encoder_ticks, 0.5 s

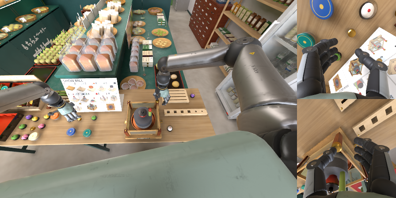R joints 92 32 -114 100 -70 -3 -74, 503 -183 180, -2 -5 -100, -64 -77 5, 43, tips 0 -34 148, 23 26 146, 0 27 147, -23 26 147. L joints 86 52 -123 69 -55 10 -49, 546 475 104, -1 0 -100, 94 34 -1, 41, tips 0 30 145, 23 -28 146, 0 -29 146, -23 -28 146. Torso joints 931. Base. Camera 126 -13 805, 54 -11 -84, -19 -98 0
3090,2416,755,3182,1252,2018,1208,43,0,-34,148,23,26,146,0,27,147,-23,26,147,3023,2636,648,2836,1425,2158,1495,41,0,30,145,23,-28,146,0,-29,146,-23,-28,146,931,0,0,2048

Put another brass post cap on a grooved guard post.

3094,2415,758,3185,1241,2023,1223,36,0,-28,145,23,26,146,0,26,147,-23,26,147,3007,2624,647,2803,1435,2174,1484,41,0,30,145,23,-29,146,0,-29,146,-23,-28,146,932,0,0,2048
